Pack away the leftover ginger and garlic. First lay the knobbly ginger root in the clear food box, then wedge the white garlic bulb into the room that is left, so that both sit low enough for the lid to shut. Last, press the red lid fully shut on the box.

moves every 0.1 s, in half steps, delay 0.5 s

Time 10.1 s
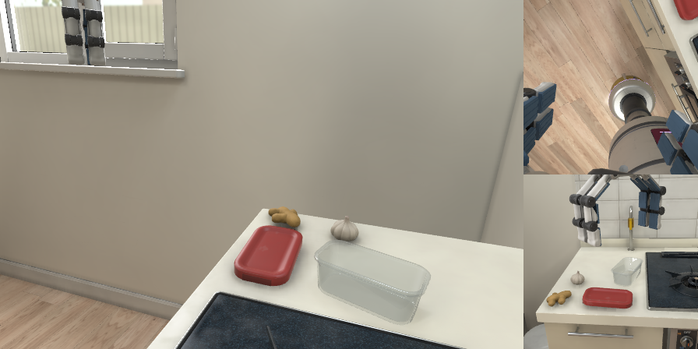C517 R429500393500600500547500412120e403392328

hold
R500504500
R500516500e500516500
R500532500e500534500
R500548500e500548500
R500556500e501550504
R500558500e503548504
R500552500e500548502
R500548500e500548500
R500546500e500548500
R500546500e500548500
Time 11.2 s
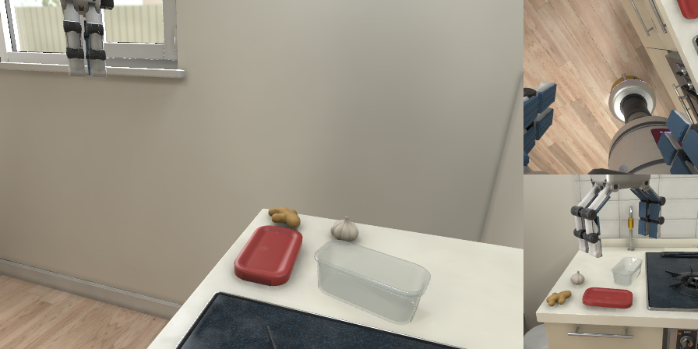C517 R429507393500600500547500412120e404400328

R500546500e500546500
R500544500e500546498
R500536500e497544494
R500520500e497532492
hold
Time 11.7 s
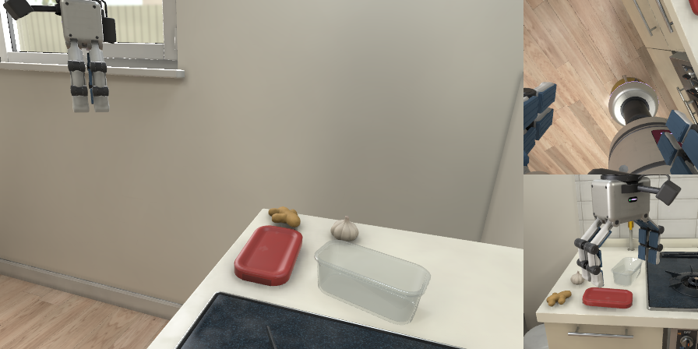C517 R429519393500600500547500412120e404411329

hold
R500502500
hold
hold
R517506507500502500500
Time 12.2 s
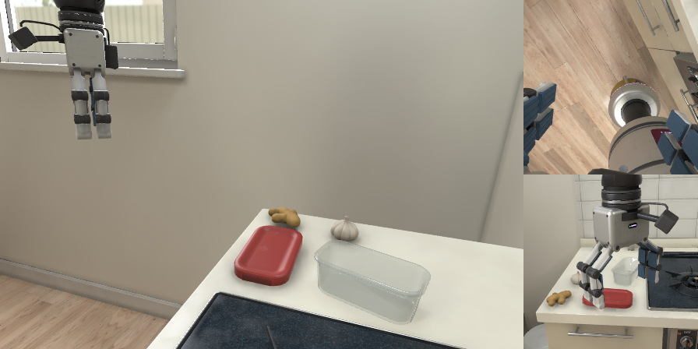C517 R429527393500600500547500412120e403420328

R537514516500504500500
R563524529502508500500
R581530536502510498500
R593532540502512498500
R600534543502512498500
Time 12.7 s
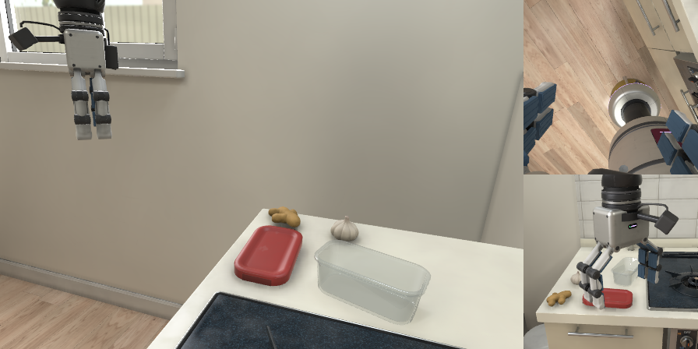C517 R429527393500600500547500412120e404420329

R604536544504512497500
R602538543503512495500
R602536543503512495500
R602536545504512497500
R603536547504512497500
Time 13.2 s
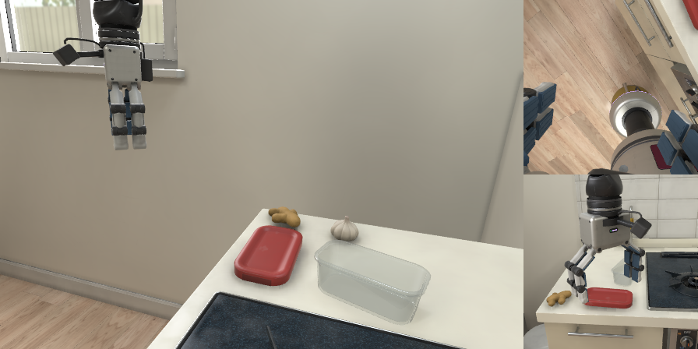C517 R446533400500600501540500408120e414426341

R602536545504512497500
R600536545503512495500
R602536545503512495500
R602536545504512497500
R602536545504512497500
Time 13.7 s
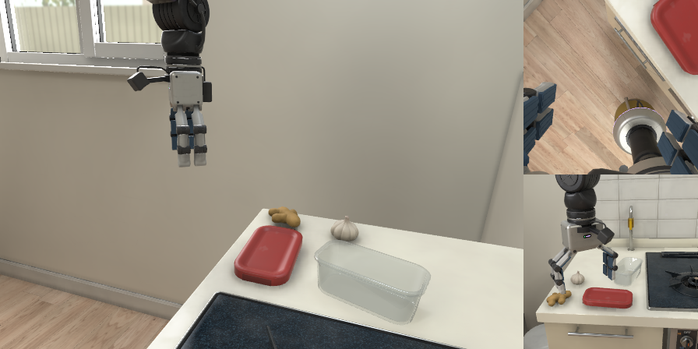C517 R471542411502600502531502405120e429438353

R600538545504512497500
R598540545503512495500
R585552539504510497500
R565562530504508497500
R539564518
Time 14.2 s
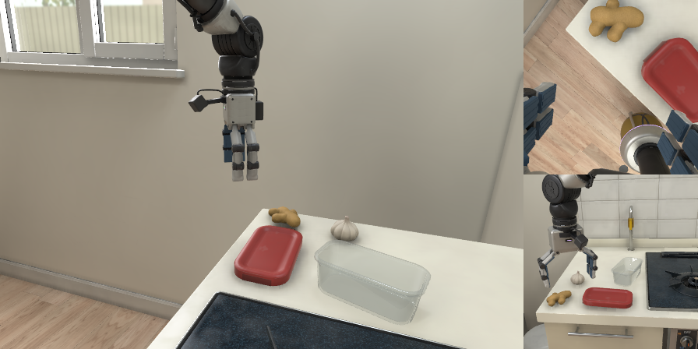C517 R495551421503600504521503402120e445458363

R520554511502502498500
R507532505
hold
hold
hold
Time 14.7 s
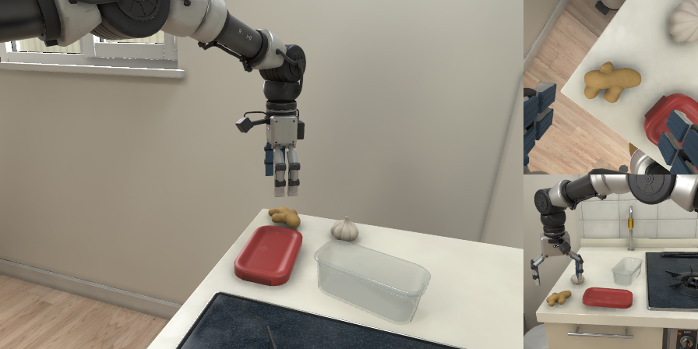C517 R515563430505600505513505401120e456487369

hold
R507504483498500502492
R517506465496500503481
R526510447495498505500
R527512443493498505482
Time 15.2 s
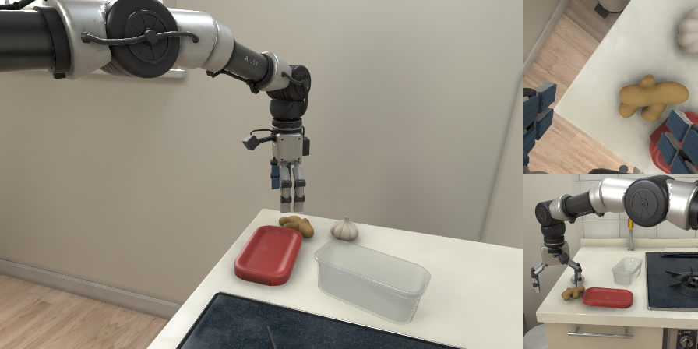C517 R517568431506600506513505401120e456491369

R522524450493498505500
R517534465
R507540483
R503534493498500500500
R500532500500500500460
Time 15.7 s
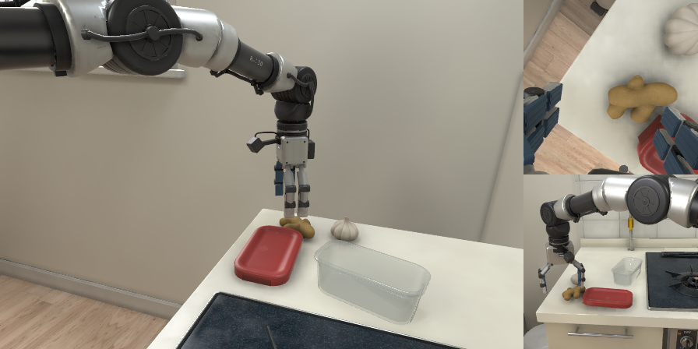C517 R520569424503600503513503401103e459491366

R501528506502500500460
R500524510504500499460
R503516504504500499460
R502512502504500499460
R502512502502500500490
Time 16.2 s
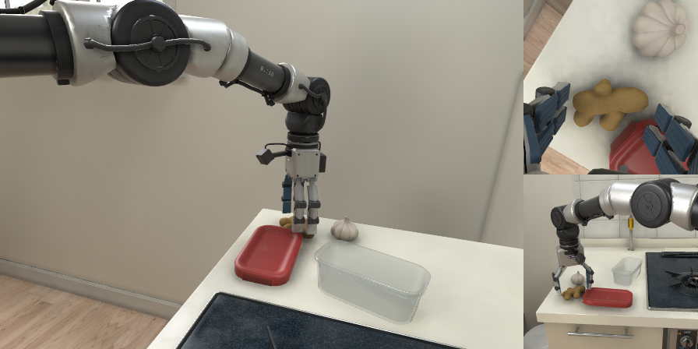C517 R523574417502600499514498401099e461496365

R500510502500500500490
R500510502498500500490
hold
hold
hold
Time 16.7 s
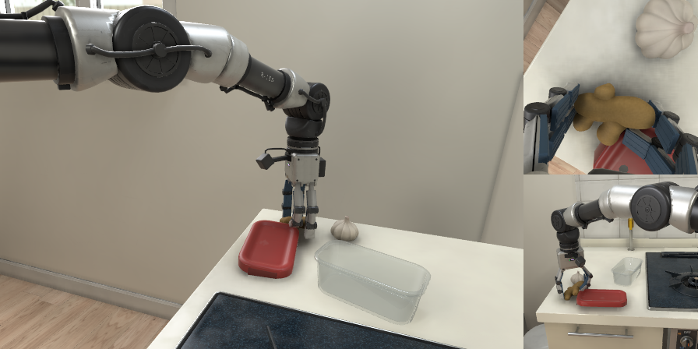C517 R523576418501600501514501401080e461495364

R500510500
hold
hold
R500490500
R500466500
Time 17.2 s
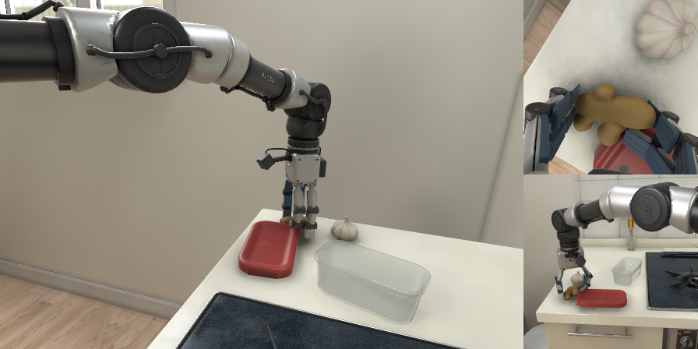C517 R523576418501600501514501401080e462496364

R500430498
R499408492500498500460
R503416481500494500460
R503456481500494500460
R502490489500496500460
R500502500500498500460
R500500500500500500460
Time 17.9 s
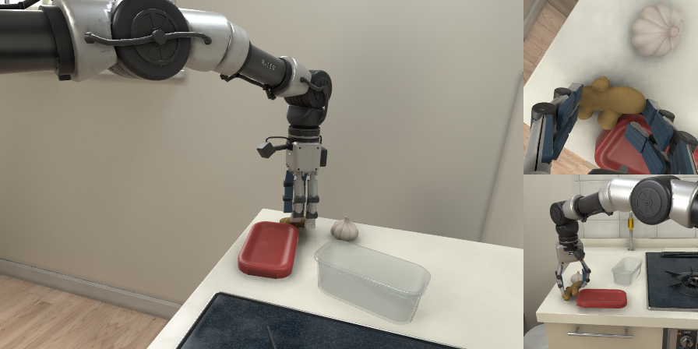C517 R523566417501600500515500401074e461488364

R500500500500500500460
R500500500500500500461
hold
hold
hold
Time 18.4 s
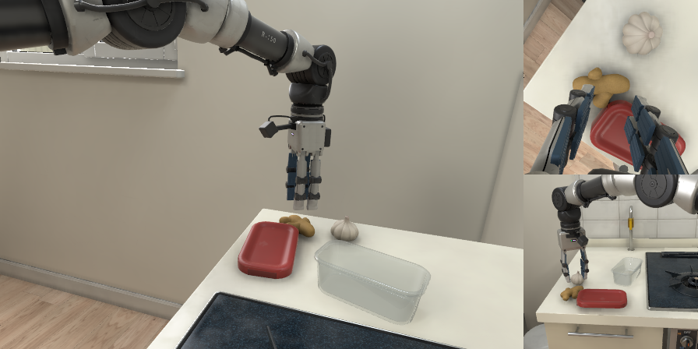C517 R523560415501600501518500402038e460482362

R502504502500500498510
R505508505500500498524
R505512505500500498500
R505512507502500498534
R505510505501500496500
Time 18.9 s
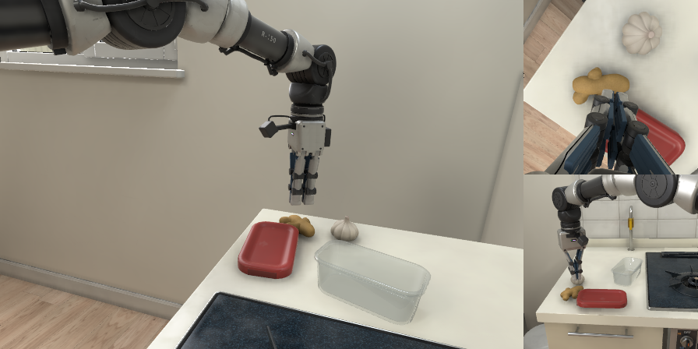C517 R523560415501600501518500402000e460482362

R505508505501502496530
R505510505
R505512507500500498525
R505512507499500496500
R505510505501500496519
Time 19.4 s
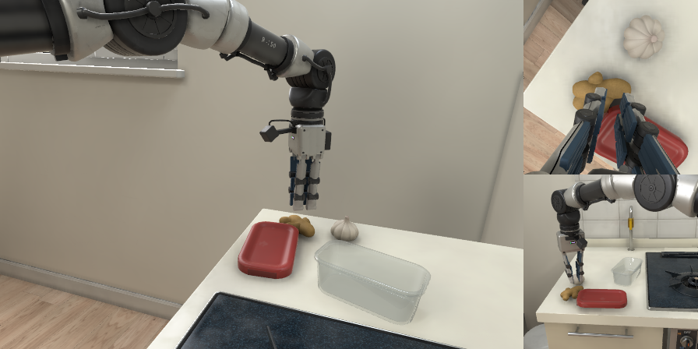C517 R524562416503600501518500402028e460484363

R505510505
R507510505502500498521
R505512505499502496500
R505510507499502496519
R505510505
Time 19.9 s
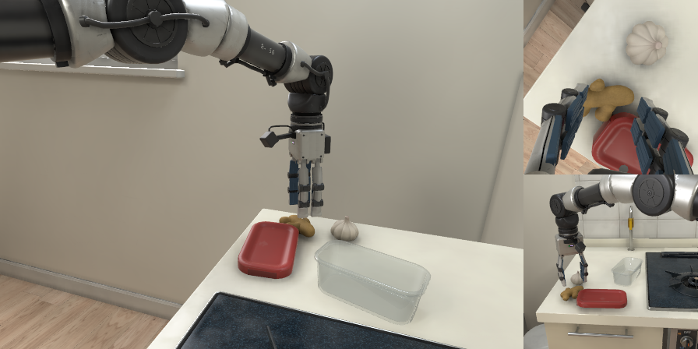C517 R525565418506600501517500401065e460487364

R507512505502500498521
R505512505501500496500
R505508505
hold
R502504502
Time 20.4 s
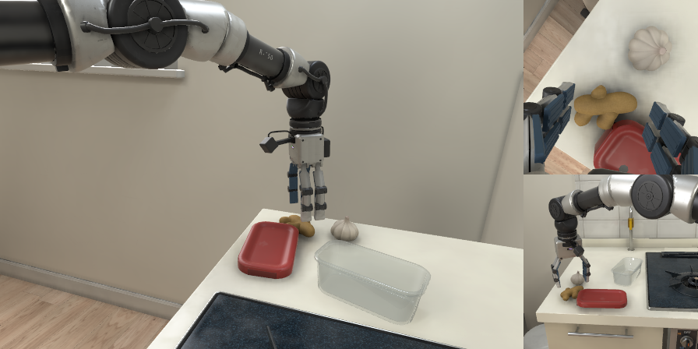C517 R527567419509600501516500401096e460490364

hold
hold
R500516502500500500494
R500530500500500500492
R498542500
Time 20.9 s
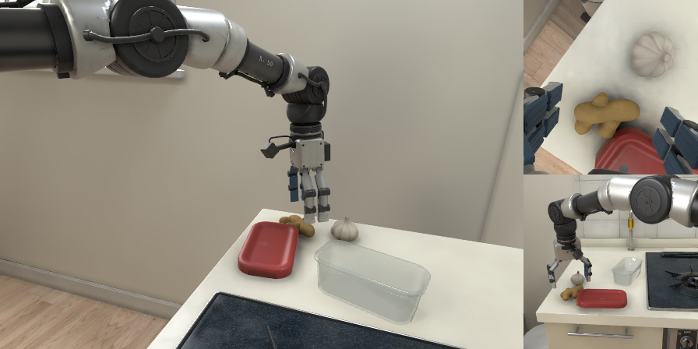C517 R528569420510599502516500401110e460491365

R498536500500498500500
R492526499501498504500
R483516497499500508500
R477506496498500511500
R477500496497500509500
R484500499499500506500
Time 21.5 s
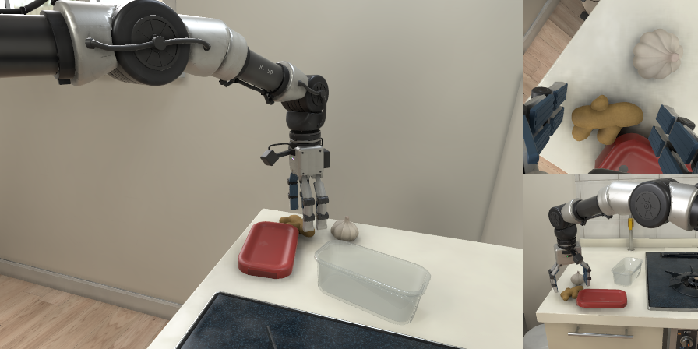C517 R527575420510599502516500401102e461495365

hold
hold
R500500500500500500460
R500498500500500500460
R500498500500500500460
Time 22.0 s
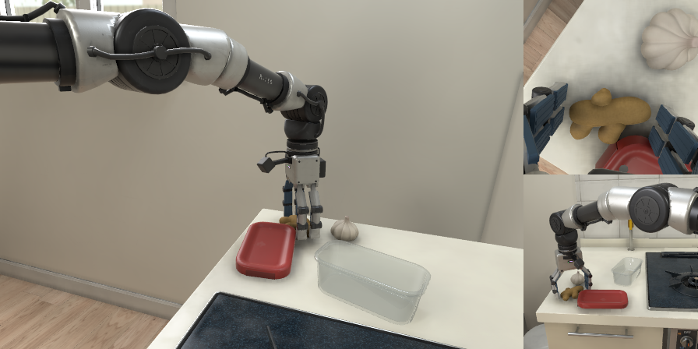C517 R523577419504600501517500401102e461495365

R500500500500500500460
R500502500500500500460
R500502500500500500490
R500502500500500500490
R500502500500500500490
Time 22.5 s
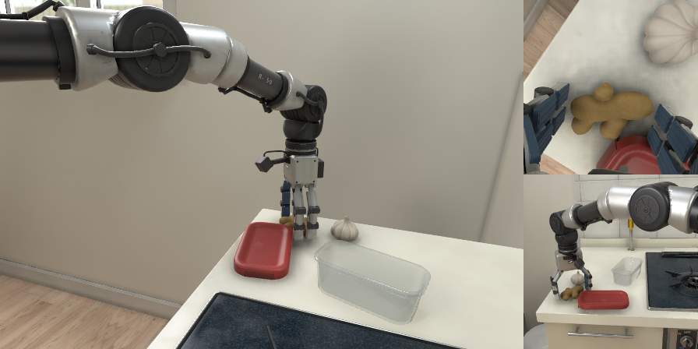C517 R523577419504600501516500401093e461495365

hold
hold
hold
hold
R500482500
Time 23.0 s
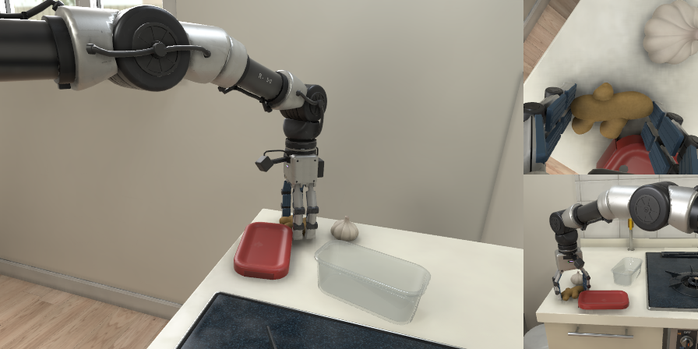C517 R523577419504600501516500401086e461495365

R500456498
R500420498
R501402492500498500500
R511406466500486500500
R522430434498474502500
R533460404498464502500
R538486393500460502500
R543500388500456500500
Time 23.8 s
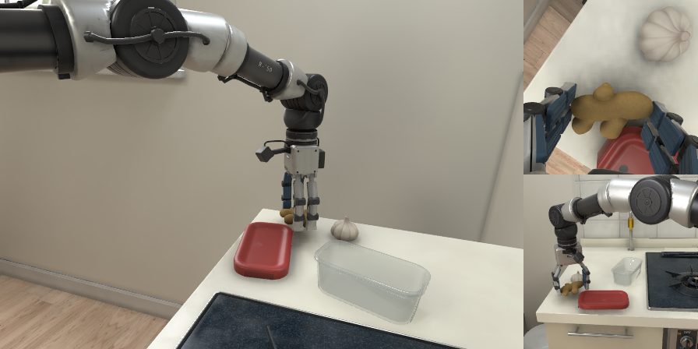C517 R523567419504600501517500401086e460487364

R543502386500456500500
R543502386500456500500
R541504386500456500500
R541502388500456500500
R538502395500460498500
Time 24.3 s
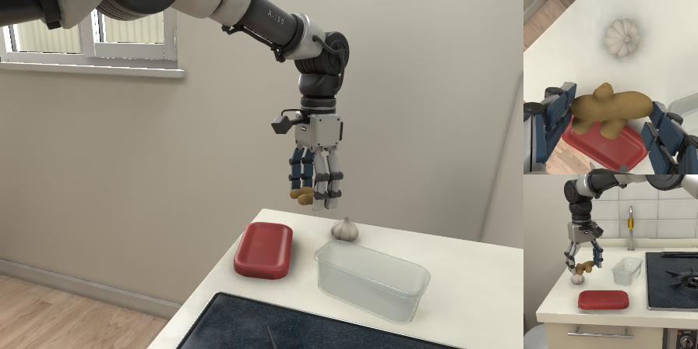C517 R529556400503600502541501409086e463470352

R531500414500466498500
R523502438498476498500
R513500468498486500500
hold
hold
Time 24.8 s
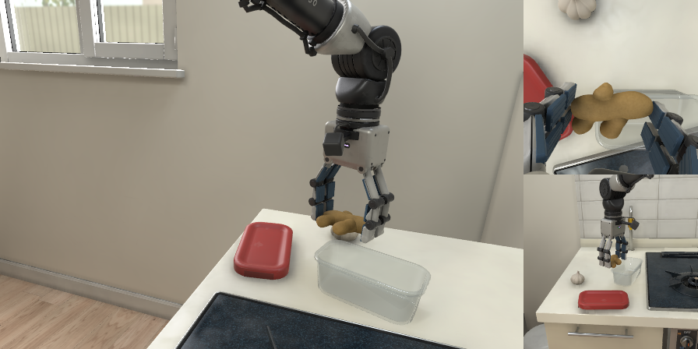C517 R539556373502600504571501430086e468465338

R498500500
hold
R500500500
R500508502
R502522502
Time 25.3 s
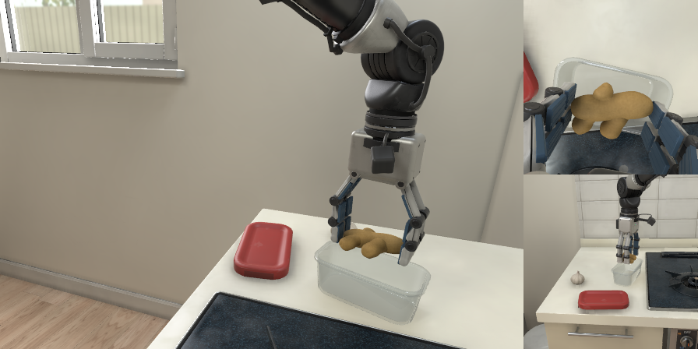C517 R543557362502600503581501441086e469465334

R503540504500502500500
R502548502
R500554502
R500554500
R500548500
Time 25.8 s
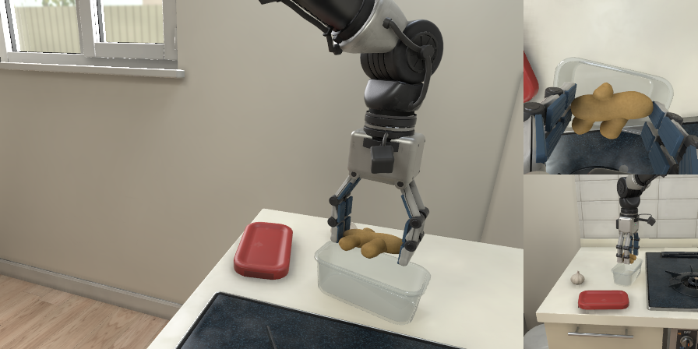C517 R543558362502600503581501441086e470466334

R500536500
R498528500
R500524500
R500520500500500498510
R500512500500500498507
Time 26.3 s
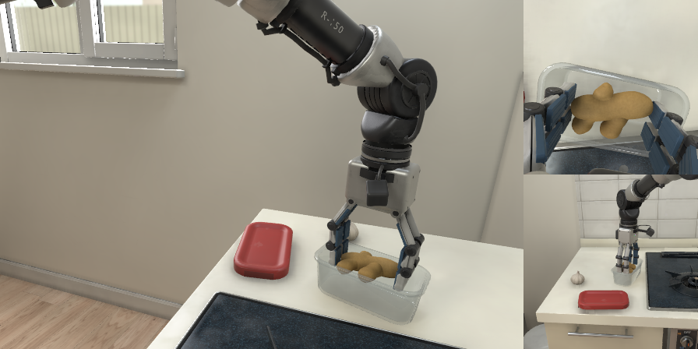C517 R544570363501600503580501441086e472473335

hold
hold
hold
hold
R500496500503500508500
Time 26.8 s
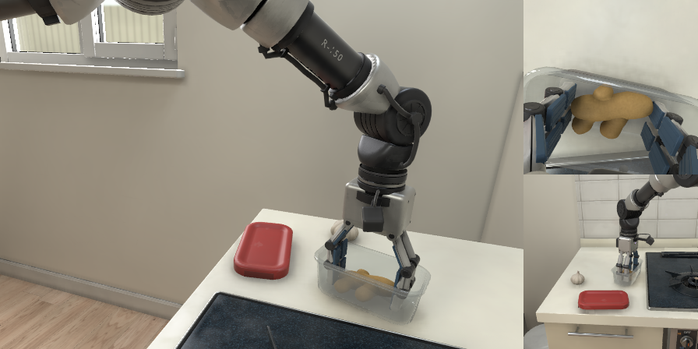C517 R544576363502600503580500441088e473475335

R500490500506498515500
R500486500509498521500
R498486500507498519493
R494488503506498515500
R493492505504500510482
R491492507503500508500
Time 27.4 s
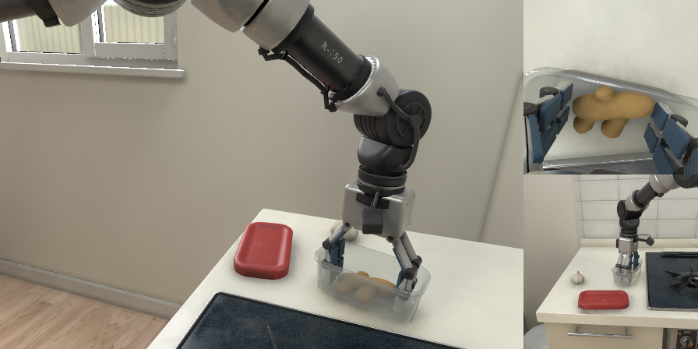C517 R544575363498600505581504441093e474477335

R489494508503500506500
R493496507
hold
hold
hold
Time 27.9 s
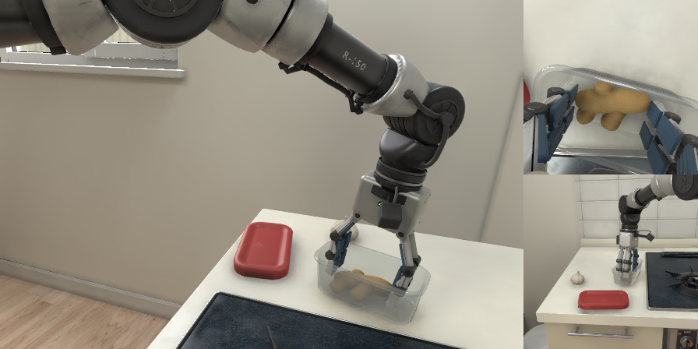C517 R542573363487599509580516442076e477483333

R502480498
R504456497500500498500
R506428499494500491500
R506420509489500481504
R507432545490502477500
R509456584498506476509
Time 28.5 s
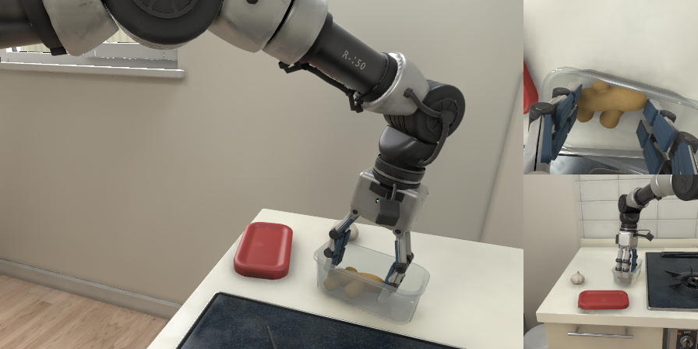C517 R541572364485598510580518442075e477483333

R512484612505506479500
R513496619507506481506
R511500622509506480500
R511500624509508480508
R511504620511508480500
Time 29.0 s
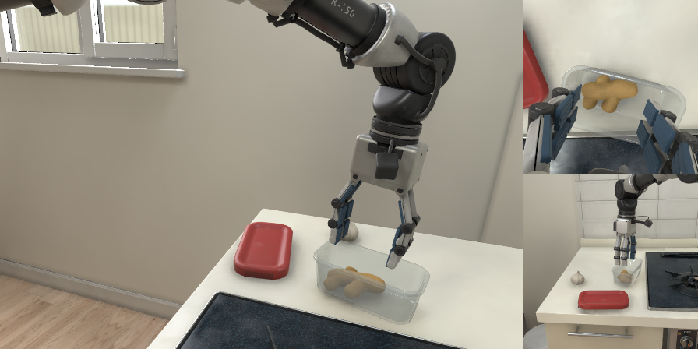C517 R543556369497600506581506441081e471471338

R512510614511506482500
R509522584508504487500
R506530550505502493500
R503526522
hold
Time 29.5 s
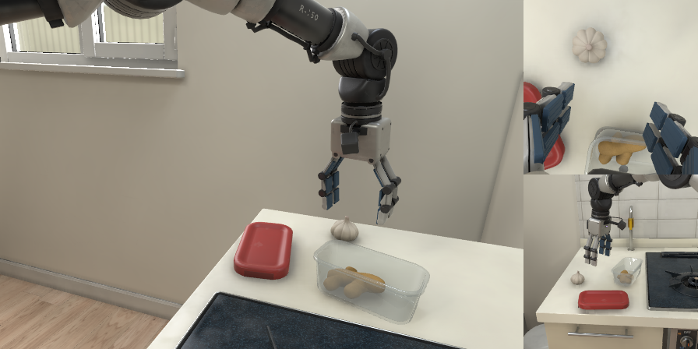C517 R546555397514598511577496436095e467478351

R500502502
hold
hold
R502504502504500501491
R503508504507498503480
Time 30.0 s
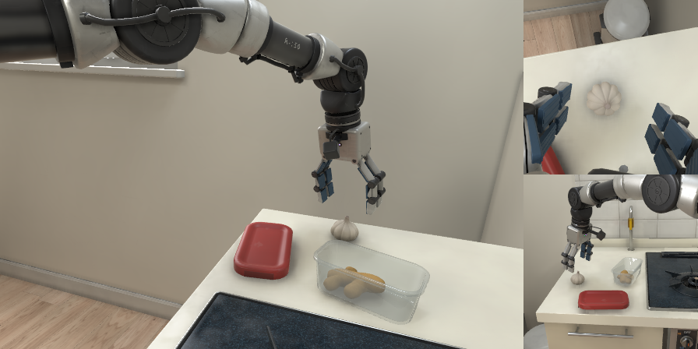C517 R547560413522596515575494434095e466488356

R505512505509498503500
R505516505511498502482
R503526504
R502536502504500501500
R500546502
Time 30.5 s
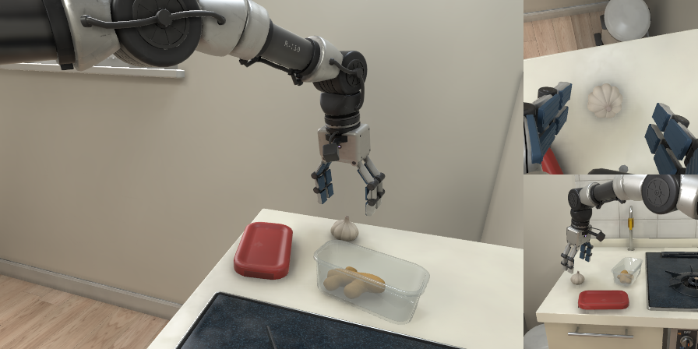C517 R547561413521596517575495434094e467488356

R500548502
R500542500
R500530502
R500518500
hold
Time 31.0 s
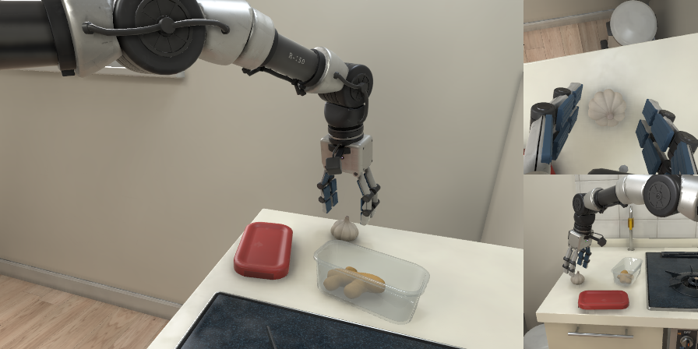C517 R548567414519596522576500435074e468492355

hold
R500500500500500500460
R500500500500500500460
R500500500500500500460
R500500500500500500460
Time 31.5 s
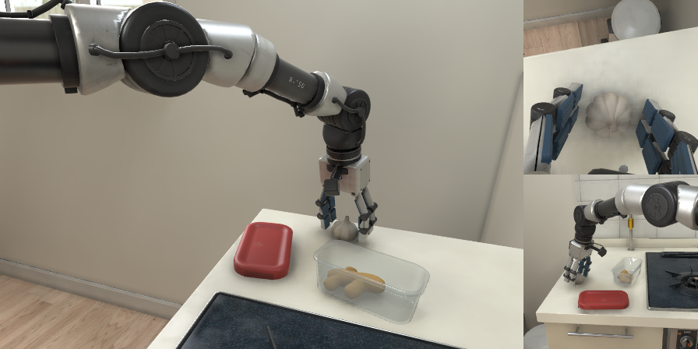C517 R548575414519596522576500435074e469496355

R500500500500500500460
R500500500500500500490
R500500500500500500490
R500500500500500500490
hold
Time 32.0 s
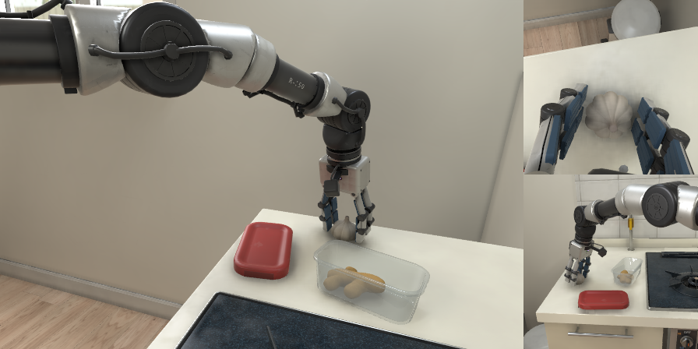C517 R548575414519596522576500435055e469496355

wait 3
R500482500
R500460500
R498428500
R497410492
R499408470498498502500
R499424441495498505500
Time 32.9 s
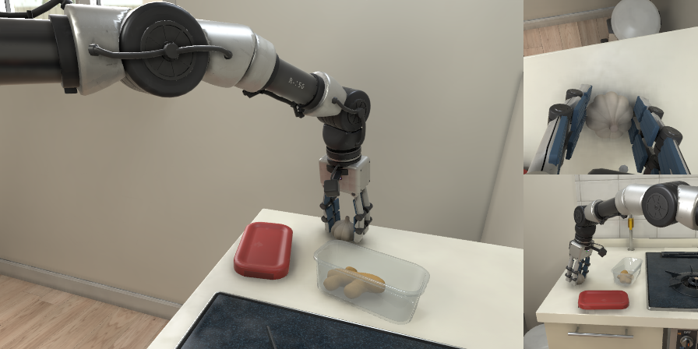C517 R548574414519596522576500435053e469495355

R500456413493496505500
R502482396491496506500
R502498386491496507500
R504500384491496507500
R502502384491494507500
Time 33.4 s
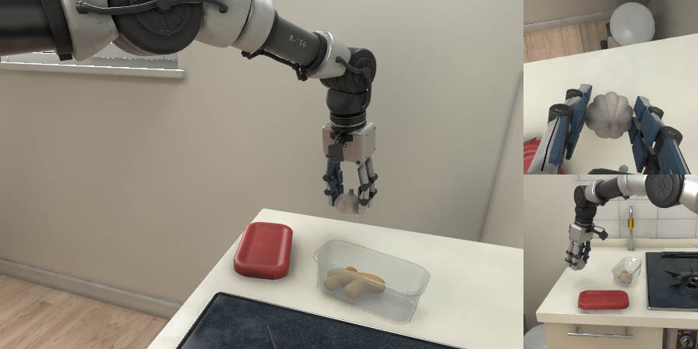C517 R548555409518596522576500435053e467481352

R500500385491494507500
R501500389491494507500
R502500396491496507500
R503500417493496505500
R501500439494498503500
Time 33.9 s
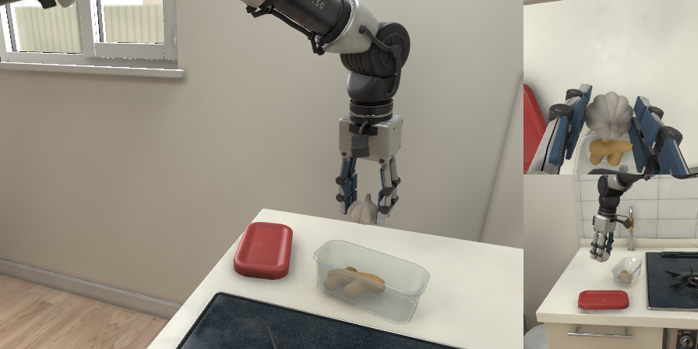C517 R548553383513598516579500438053e468468340

R501500467
R500500486
hold
hold
hold
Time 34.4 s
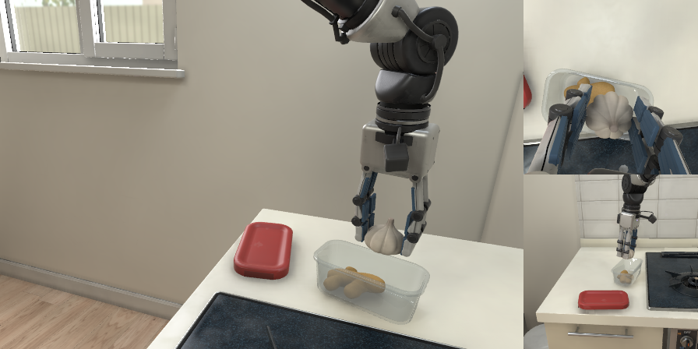C517 R549553360507599511581500441053e470463330

R500516502500498502500
R501536504500496502500
R500554502
R500556502
R498550500500500498500
R498542500
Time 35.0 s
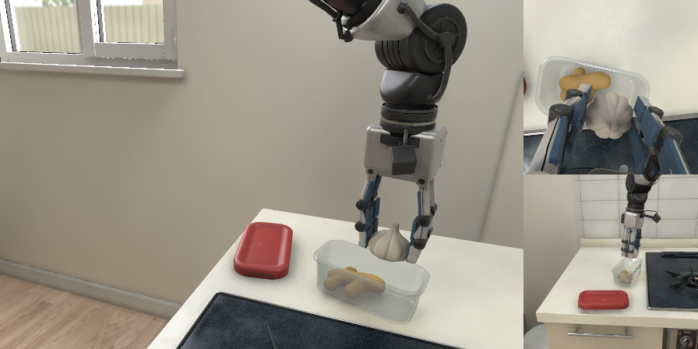C517 R549554358507599510581500442053e470463329

R500532500
R502526500500500500510
R500518500500500500507
hold
hold
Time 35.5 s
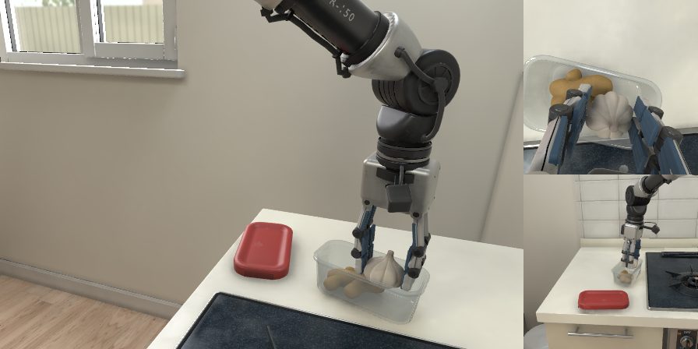C517 R548566359507599510582500443053e472469330

hold
hold
hold
hold
hold
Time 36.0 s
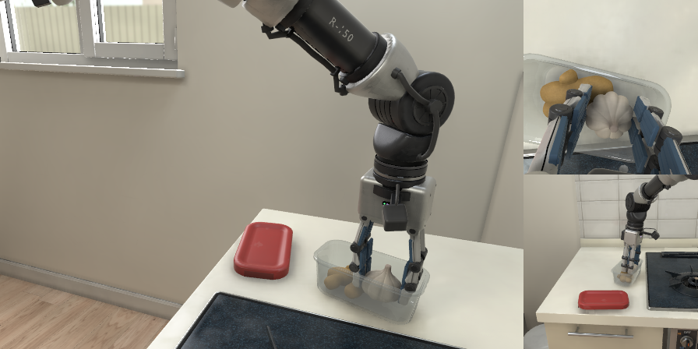C517 R548570359507599510582500443053e473471331

hold
R500496500493500495500
R498494500484500488500
R496492503477502483500
R494492503473502480500
R496490503470502478500
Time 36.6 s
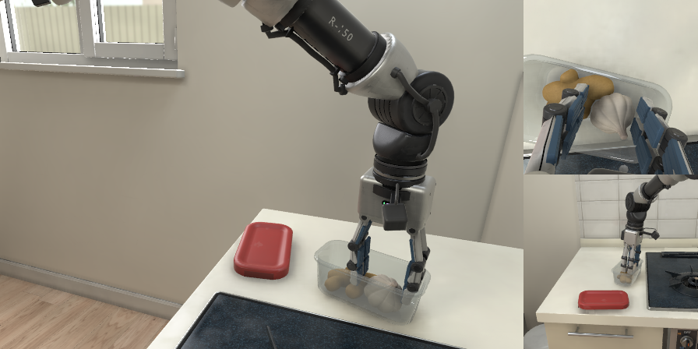C517 R548570359507599510582500443060e473471331

R496490503471502480497
R500492502477502483500
R502496500484502488486
R505498495
R507500491498500498480
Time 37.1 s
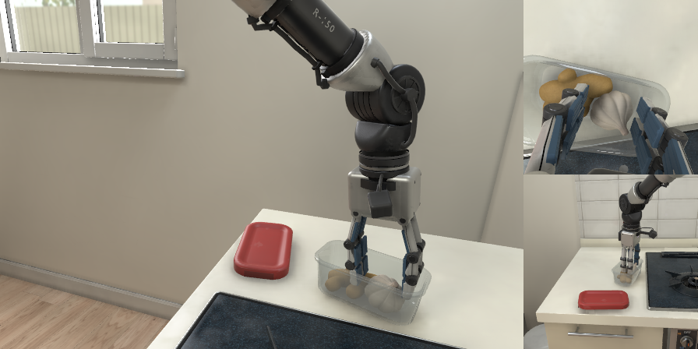C517 R548568359518598495581482443060e468466337

R510502488
R511504490
R507504493
hold
hold
